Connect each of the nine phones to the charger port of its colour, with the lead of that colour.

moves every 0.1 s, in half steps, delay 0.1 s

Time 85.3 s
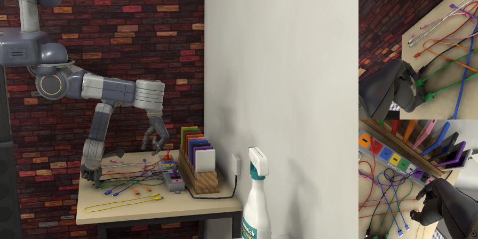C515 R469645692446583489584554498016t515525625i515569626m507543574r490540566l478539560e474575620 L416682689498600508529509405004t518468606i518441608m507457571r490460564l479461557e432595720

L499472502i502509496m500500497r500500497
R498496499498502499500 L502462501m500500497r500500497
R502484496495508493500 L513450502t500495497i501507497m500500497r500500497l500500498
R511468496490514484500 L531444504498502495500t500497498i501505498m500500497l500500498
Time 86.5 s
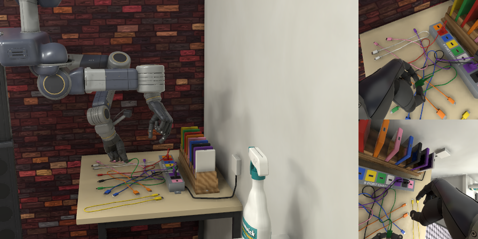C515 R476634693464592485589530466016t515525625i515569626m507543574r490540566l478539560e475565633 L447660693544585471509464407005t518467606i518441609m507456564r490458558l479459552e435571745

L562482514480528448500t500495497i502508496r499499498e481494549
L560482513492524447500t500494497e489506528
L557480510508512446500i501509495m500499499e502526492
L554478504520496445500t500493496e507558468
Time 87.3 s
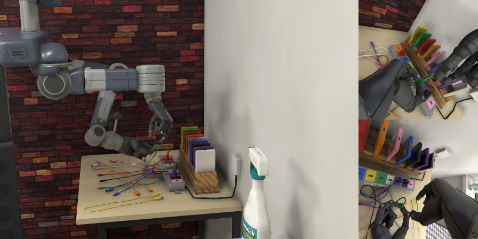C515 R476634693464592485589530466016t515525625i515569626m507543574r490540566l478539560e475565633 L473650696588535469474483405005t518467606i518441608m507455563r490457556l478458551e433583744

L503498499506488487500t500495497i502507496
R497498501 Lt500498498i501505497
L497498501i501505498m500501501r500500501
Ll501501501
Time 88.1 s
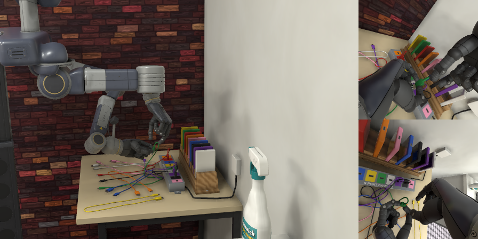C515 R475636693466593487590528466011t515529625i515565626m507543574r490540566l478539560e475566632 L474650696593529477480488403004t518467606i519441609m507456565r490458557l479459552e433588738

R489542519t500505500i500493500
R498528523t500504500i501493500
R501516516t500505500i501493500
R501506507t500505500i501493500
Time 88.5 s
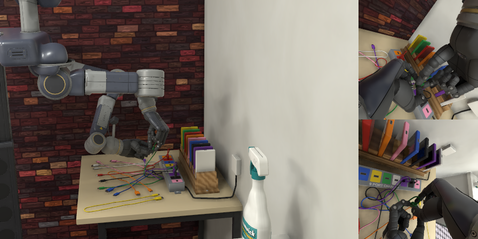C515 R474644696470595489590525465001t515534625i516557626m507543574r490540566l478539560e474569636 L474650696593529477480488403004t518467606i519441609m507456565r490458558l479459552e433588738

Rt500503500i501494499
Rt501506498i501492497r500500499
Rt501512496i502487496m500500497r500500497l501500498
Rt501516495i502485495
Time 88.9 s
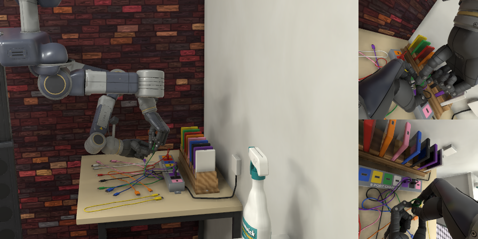C515 R474645696470595489590524465000t515534625i516553626m507543574r490540566l478539560e474570637 L474650696593529477480488403004t518467606i518440609m507456565r490458558l479459552e433588738

Rm500500497r500500497l501500497
Rt502516495m500500497r500500497 Lt500497499i501506498
Rm500500497r500500497l501500497 Lt500501503i500502502m500500502r500501501l500500501
L496500498t499512513i497489512m500501505r500502503l501502503
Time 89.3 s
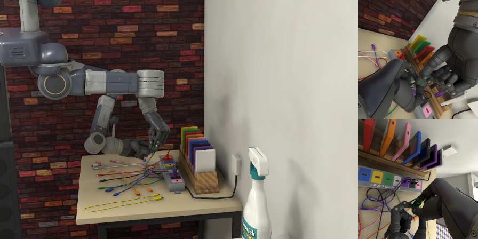C515 R474645697470595489590524465000t514535625i516553626m507544570r490540562l479539556e474570636 L474650697593529477480488403004t518467606i519441609m507456565r490458558l479459552e433588738

Rm500500497r500500497l500500498 L493500501t498525517i496473516m499500506r501503505l501502506
R497496501m500500497l500500498 L488500503t498526513i497470512m499500506r500501507l500501503
R500488500 L472498507t499518506i499474505m500500505r500500505l500500502
R503482499m500500497r500501498l500501498 L458496509t498509502i500483500l500500502
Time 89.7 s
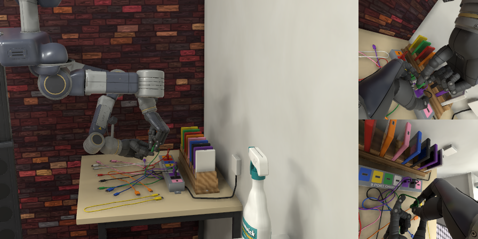C515 R474644697470595489590525465000t514535625i516553626m507544566r490540559l479539554e474570637 L472649697593529477480488403042t516492623i515415625m506456572r490460564l479461557e433589738

R511492505499490497500 L463496507t499504501i500488499
R520510514496478494500 L483498503
R530528534494468490500m500501499r499501499l500501499 L484508506503498508500i500502500l500500501
R539540558493462486500 L467518513508496521500i500507501
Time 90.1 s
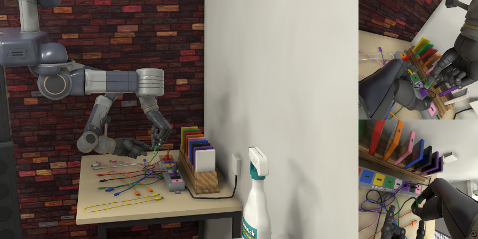C515 R478645699474595484594521475000t514535625i516552626m507544564r491541557l479540552e474569638 L466649698593530478480489403055t515498625i515400625m507457574r490460566l479461559e433590739

R541542568492458480500e481512573 L455540520513494537500i500507501
R540542566487458476500m500501499r500501499l500501499e475510575 L450562525519492549500i500504500
R534540550488468479500 L457562520519492549500
R528540529493480486500 L471546515515494543500
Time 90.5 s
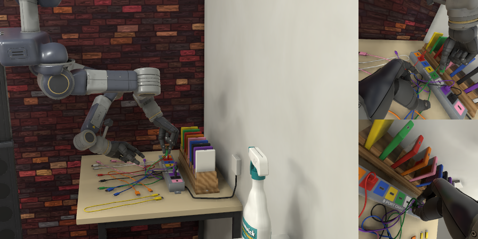C515 R486653711491596473600509500000t514535625i516552626m507545563r490542557l478541551e470572652 L458659702583554485486493401051t515498625i515408626m507457574r490460566l478461559e431592741

R517534510497490492500 L486524507509496527500
R505526503 L496508500504498511500
R500514500
R498504499
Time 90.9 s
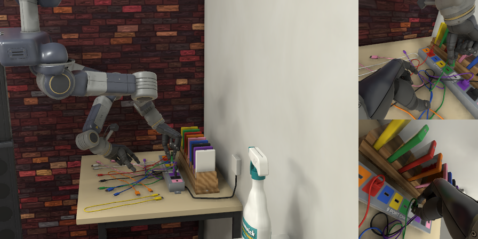C515 R491661715500595468600503509000t514535625i516552626m507545562r490542556l478542551e468576657 L454666705570571492490498400051t515498625i515408625m507457574r490460566l478461559e431592742

hold
hold
R499500497511500501500
R500502496519500502500
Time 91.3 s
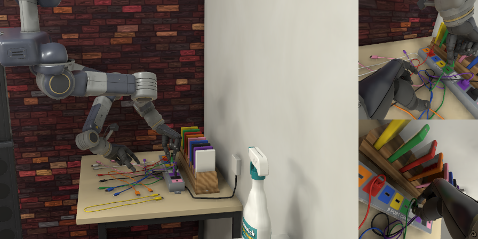C515 R491661715501595470600502509000t514535625i516552626m507545562r490542556l478542551e467577657 L454666705570571492490498400051t515498625i515408625m507457574r490460566l478461559e431592742

R499502493521502503500
R498502495521502501500e513494468
R497502496521500501500
R498502495521500503500
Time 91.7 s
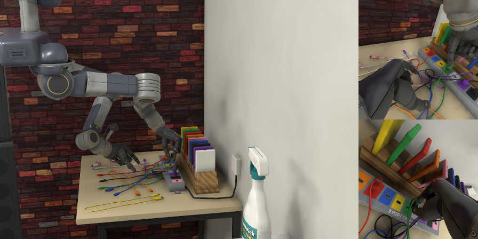C515 R491662714499599483600503509000t514535625i516552626m507545562r490542556l478542551e470576650 L454666704570571492490498400051t515498625i515408625m507457574r490460566l478461559e431593742

R498502495521500503500
R498504495521500503500
R500504496521500503500
R500502496521500501500
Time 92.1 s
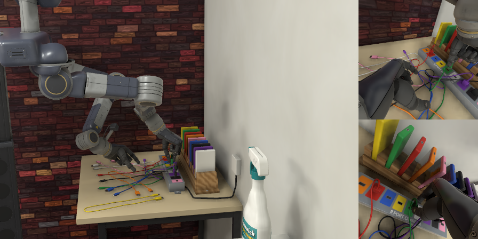C515 R491663714496600500599503510000t514535625i516552626m507545562r490542556l478542551e473577641 L454666705570571492490498400051t515498625i515408625m507457574r490460566l478461559e431593742

R497502496521500501500
R497504496519500502500
R499502497513500502500
hold
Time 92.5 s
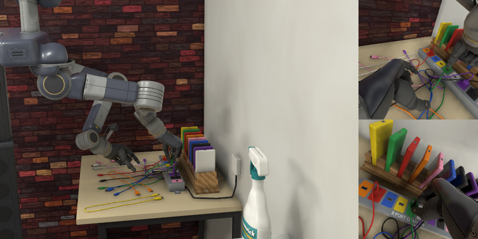C515 R491664714495599515599504510000t514535625i516552626m507545562r490542556l478542551e474580633 L454666704570571492490498400051t515498625i515408625m507457574r490460566l478461559e431593742

hold
hold
R496500500498500499500
R496502500496500498500
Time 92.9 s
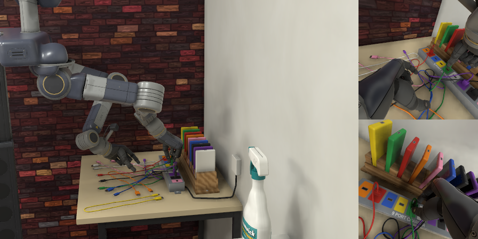C515 R491664714495599516599504510000t514535625i516552626m507545562r490542556l478542551e474580631 L454666705570571492490498400051t515498625i515408625m507457574r490460566l478461559e431593742

R496504498
R498504499
R499502502
R496502503e500494509
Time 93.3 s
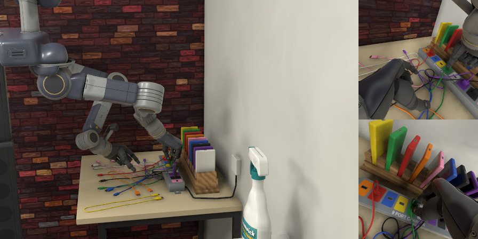C515 R491665714496599514599503510000t514535625i516552626m507545562r490542556l478542551e473581632 L454666705570571492490498400051t515498625i515408625m507457574r490460566l478461559e431593742

R497500501503500499500e500496504
R498500499504500500500
R498502495513496502500
R498504490521496501500
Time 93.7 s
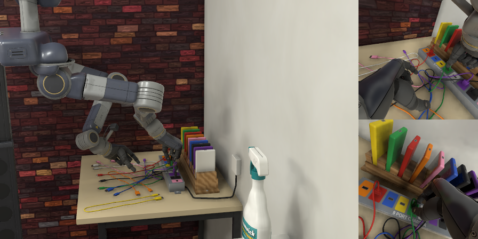C515 R491665714495598517599503510000t514535625i516552626m507545562r490542556l478542551e473580632 L454666705570571492490498400051t515498625i515408625m507457574r490460566l478461559e431592742

R497506488524508500500
R495508487523516498500
R495508491519510493500
R494508495512500493500
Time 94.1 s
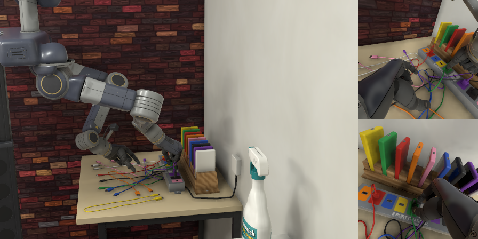C515 R491666712497595532600501506000t514535625i516552626m507545562r490542556l478542551e472585623 L454666704570571492490498400051t515498625i515408625m507457574r490460566l478461559e431592742

R497510501496496503500e503494508
R502508505487498514500e509476528
R500508504492500507500e504488520
R496508498502500496500e498508499
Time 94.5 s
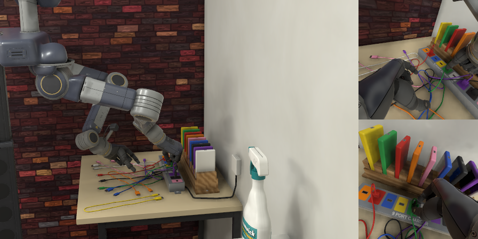C515 R491666713495595532600503507000t514535625i516552626m507545562r490542556l478542551e473585623 L454666704570571492490498400051t515498625i515408625m507457574r490460566l478461559e431592742

R493508497504500495500e496512494
hold
hold
hold
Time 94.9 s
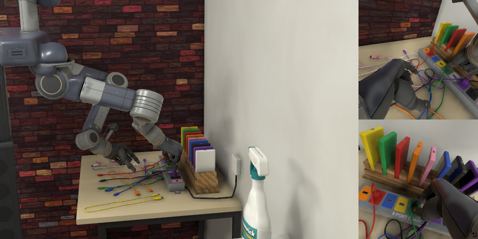C515 R491666712497594534600501507000t514535625i516552626m507545562r490542556l478542551e472585622 L454666704570571492490498400051t515498625i515408625m507457574r490460566l478461559e431592742

R495512497503500495500t502518494i503483493m500500501r500501500
R493518497506500492500t504527489i505475488r500500501l501499501
R497520496505502504500t504532486i506470484
R501522498501500516500t504532486i504469484
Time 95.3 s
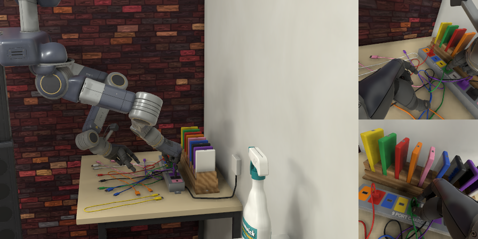C515 R491667712500593537600497507000t515536625i518552626m507545563r490542556l478542551e472587621 L454666704570571492490498400051t515498625i515408625m507457574r490460566l478461559e431592742

R496520503494500504500r500501499l500500499e502498519
R489520504485502489500i506470484
R491524505487502496500
R496526503493500510500
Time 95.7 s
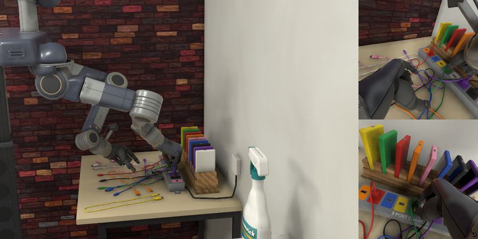C515 R491668712500595532600498507000t514536625i517551626m507545563r490543556l478541551e472586624 L453666704570571492490498400051t515498625i515408625m507457574r490460566l478461559e431592742

R495526497505500507500
R492528494514500498500
R491526496506500496500
R494524499495500502500
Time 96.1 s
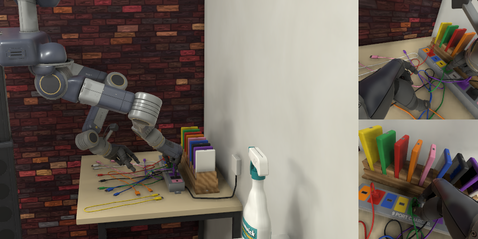C515 R491668712498593537600499507000t514535625i517551626m507545563r490543556l478541551e472588621 L454666704570571492490498400051t515498625i515408625m507457574r490460566l478461559e431592742

R493516501
R494508499e502494510
R494502499497500501500e503492508
R494496499
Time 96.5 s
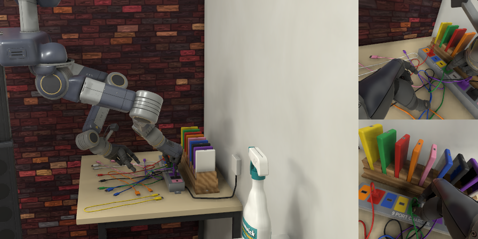C515 R491668712497594535600501507000t514535625i517551626m507545563r490543556l478541551e472586622 L454666705570571492490498400051t515498625i515408625m507457574r490460566l478461559e431592742

R494496499
hold
hold
hold
hold
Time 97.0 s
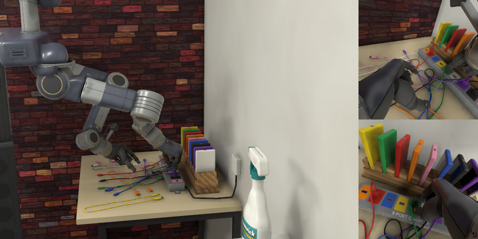C515 R491668712497594534600501507000t514536625i517552626m507545563r490543556l478541551e472586623 L454666705570571492490498400051t515498625i515408625m507457574r490460566l478461559e431592742

Le483524521
Le466548539
Le456558541
Le451560537
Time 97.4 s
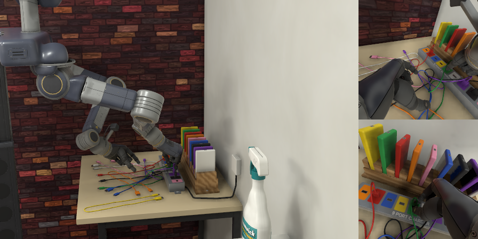C515 R491668712497594534600501507000t514536625i517552626m507545563r490543556l478541551e472586623 L454666705570571492491498400051t515498625i515408625m507457574r490460566l478461559e427598746

Le447558532
Le444556524
Le459538516
hold
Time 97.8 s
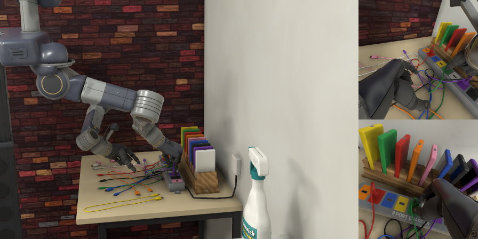C515 R491668712497594534600501507000t514536625i517552626m507545563r490543556l478541551e472586623 L454666705570571492491498400051t515498625i515408625m507457574r490460566l478461559e416610752

hold
hold
Rt505530487i506472486l500500501 Lt500497498i500507492
Rt503517493i503486493m500499504r499500503l501499503 Lt500492493i500512484
R496498498t502501498i500504498m500500506r500496505l501498507 Lt500489484i501512483
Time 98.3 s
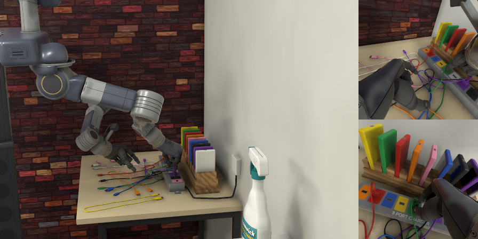C515 R491668712497594534600501507000t514536625i516552626m507545563r490543556l478541551e472586623 L454666705570571492490498400049t515497624i515411624m507457574r490460566l478461559e414612753

Rt501494500i498512500m500498508r500497508l500499505 Lt501490484i501510489
Rt501492500i497512499m500499508r500498506l500499504 Lt501490488i501510496
Rt501492500i498510500m500499504r500500504l500500503 Lt501489495i500505499
Rt500497500i499503500m500500502r500500502 Lt501490498i501505500
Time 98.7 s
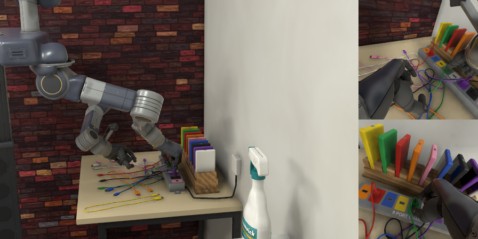C515 R490668712497594534600501507006t515532624i516562625m507543572r490540563l478540557e472586623 L454666704570571492490498400028t516484608i516426607m507457574r490460566l478461559e414612753

Rr500500502 Lt500497500i500504501
hold
Ri500499500 Lt500501500i500502500
Lt500498500
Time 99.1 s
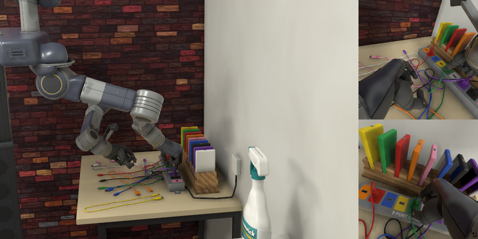C515 R491668712497594534600501507010t515529624i515565625m507543574r490540566l479540559e472586623 L454666705570571492490498400017t517476607i517432608m507457574r490460566l478461559e414612753

Lt501497500
Lt500500499i500502499
Lt501498499i501504499m500500498r500500498l501500499
Lt500499500i500501500m499500500r500500501l501500500
R497498501 Lt500496499i500502499m500500499r500500499l500500499
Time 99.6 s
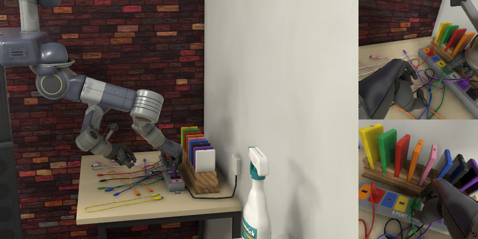C515 R491668712497594534600501507010t515529624i515565625m507543574r490540566l479540559e472586623 L454666705570571492490498400015t517475606i517434607m507457574r490460565l479461559e414612753

R498488499 Lt500499501i500498501m500500501r500500501l500500501
R498474499 Li500498501m500500501
R498456499 Lt500501501
R497438501e509460495
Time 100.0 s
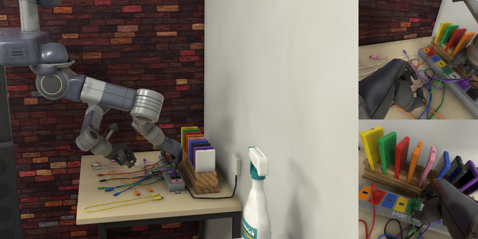C515 R491665712497594534600501507010t515529624i515565625m507543574r490540566l479540559e473584622 L454666705570571492490498400012t517472606i518434608m506457574r490460566l479461559e414612753

R495434497499504502500e509456495 L497496496501502503500
R489442490496514503500e506466501 L495486487502506510500e520480494
R481444475491526505500e505470507 L495480473504514520500e551448482
R470436457485538513500e505464507 L494478457503522530500e576412466
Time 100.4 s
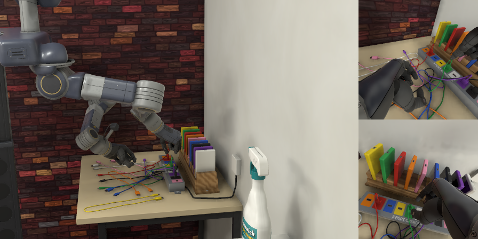C515 R490652711498594533600502502010t515529624i515565625m507543574r490540566l479540559e474577621 L453665703568573491489499401013t517473607i518433608m506457574r490460566l479461560e416610752

R464432436479536525500e503458493 L489478444502522537500e583390447
R463434420476524537500e500456462 L483482434499518539500e574382433
R469440408479510543500e492462429 L475486428494506539500e556392420
R475450399489496546500e481474400 L467488420492488536500e535424413
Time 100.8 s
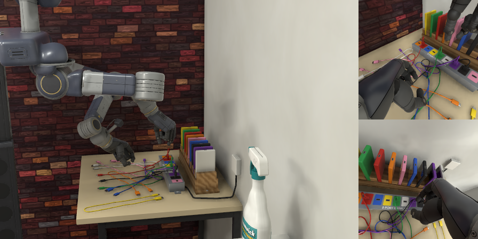C515 R483639698488597521596517478010t515529624i515565625m507543574r490540566l479540559e475568618 L451661692546587483474495403013t517473607i518433608m506457574r490460566l479461560e432589742

R480462402497490539500e472486391 L461494419491470529500e519454409
R488476419503490526500e469498408 L461500428495454520500e507484412
R494488448505494513500e475502437 L462504444498444514500e495514427
R497494479 L464508459501440512500e488536446
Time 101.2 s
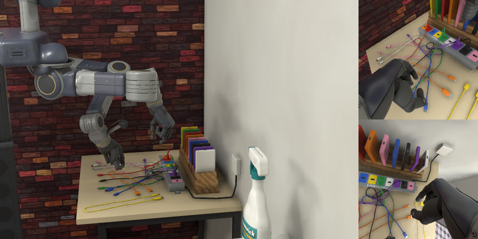C515 R478630678462591516589541481010t515529624i515565625m507543574r490540566l479540559e469564597 L443660675530594486496486401013t517473607i518433608m506457574r490460566l479461560e437578722

L468512469503438512500e486538456
L470516475504440515500e485536462
L473518478502442519500e486534473
L474520481501444521500
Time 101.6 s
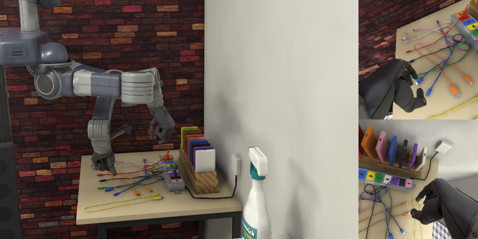C515 R478629675460590517589543482010t515529624i515565625m507543574r490540566l479540559e468564593 L436663667524597500542490410013t517473607i518433608m506457574r490460566l479461560e434585711

L476524486500446524500
L477530493498446528500
R496498503500498500500 L483532499497452525500
L488532501496464518500
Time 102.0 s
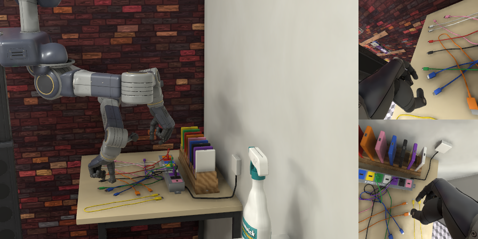C515 R478630675460590517588543482010t515529624i515565625m507543574r490540566l479540559e468564593 L430668664504600507576502435013t517473607i518433608m506457574r490460566l479461560e431594709

R497500501500500500500 L492526503497478512500
hold
L497502501
hold
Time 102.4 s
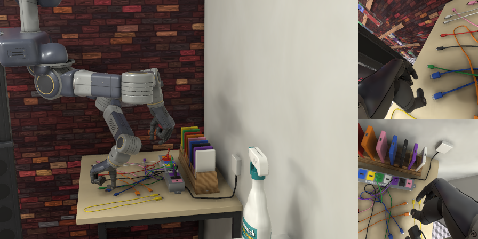C515 R478630675460590517589543483010t515529624i515565625m507543574r490540566l479540559e468564593 L428674664493600505586509450013t517473607i518433608m506457574r490460566l479461560e429599711

hold
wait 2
R496498503 L496498503
hold
hold
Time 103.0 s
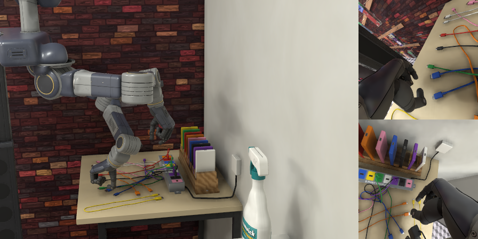C515 R478630675460590517589543483010t515529624i515565625m507543574r490540566l479540559e468564593 L428674664493600505586509450013t517473607i518433608m506457574r490460566l479461560e429599711

hold
L494500508499512502500
L489502515499524502500e504494497
L487504518500528500500e504492497
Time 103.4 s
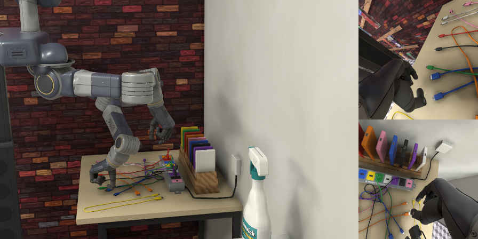C515 R478630675460590517589543483010t515529624i515565625m507543574r490540566l479540559e468564593 L428674666492600505583509444013t517473607i518433608m506457574r490460566l479461560e429599711

L488504516500528500500
L488504516500528500500
L488506516500526500500
L491516514500516500500
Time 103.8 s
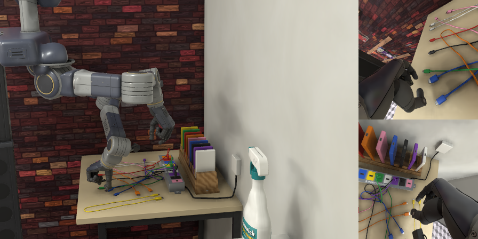C515 R477630675460590517589543483010t515529624i515565625m507543574r490540566l479540559e468564593 L425675669494600506569509428013t517473607i518433608m506457574r490460566l479461560e429598711

L491524509
L488524501
L487520494
L494514495
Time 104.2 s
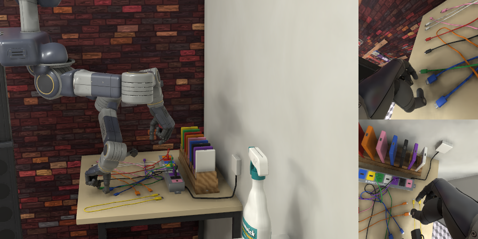C515 R478630675460590517589543483010t515529624i515565625m507543574r490540566l479540559e468564593 L424680670494600507566509425013t517473607i518433608m506457574r490460566l479461560e428600711

L499510502
L508506511
L517502519
L523500522
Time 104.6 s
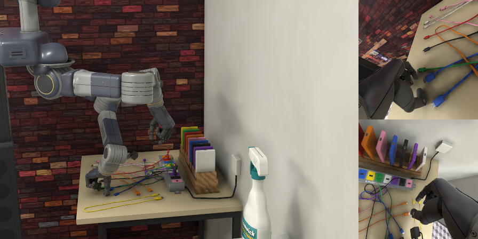C515 R477630675460590517589543483010t515529624i515565625m507543574r490540566l479540559e468564593 L425682671494600507566509425013t517473607i518433608m506457574r490460566l479461560e427601710

L521500521e508488511
L516500517e506492505
L513502515
L506502510
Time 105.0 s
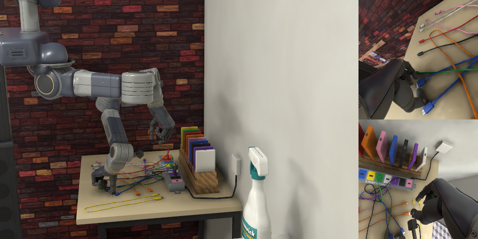C515 R477630675460590517589543483010t515529624i515565625m507543574r490540566l479540559e468564593 L429682675494600507566509425013t517473606i518433608m506457574r490460566l479461560e429600712

L502502505
L499502502500500500500i499500500
hold
hold
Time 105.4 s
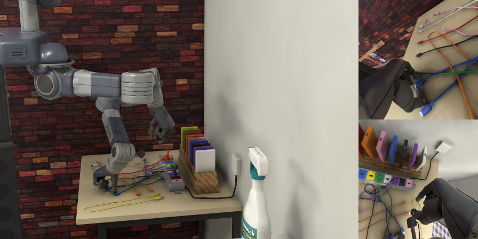C515 R477630675460590517589543483010t515529624i515565625m507543574r490540566l479540559e468564593 L430682675493600507566509425013t517473606i517433608m506457574r490460566l479461560e429600713

Rt500498500i500502500 Lt501499500i500502500
Rt500495500i500505500 Lt501495500i501505500
hold
Rt500497500i500503500 Li500505500
Li500505500
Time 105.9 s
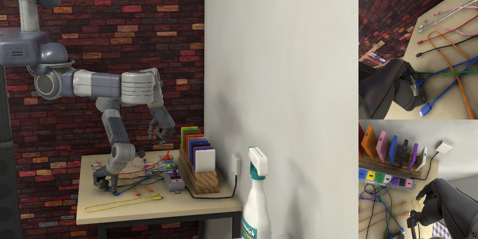C515 R477630675460590517589543483016t515525624i515569625m507543574r490540566l479540559e468564593 L430682675493600507566509425007t518469606i518437608m506457574r490460566l479461560e429600713

Li501505500
Lt500502500i500501499
Lt500499499i501503498m500500499r500500499l500500499
Lt500495497i501505496m500500497r500500497l501500497
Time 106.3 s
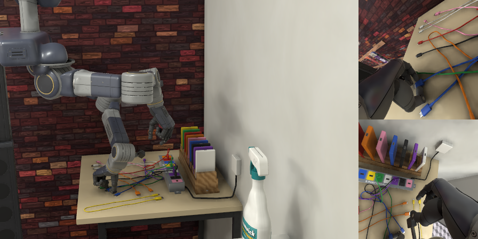C515 R477630675460590517589543483017t515524624i515569625m507543574r490540566l479540559e468564593 L430682676493600507566510425006t518469606i518440608m506457574r490460566l479461560e429600713

Lt501494497i501506497
Lt501493497i501507497m500500497r500500497
L497496501m500500497r500500497l501500497
L497488501m500500497
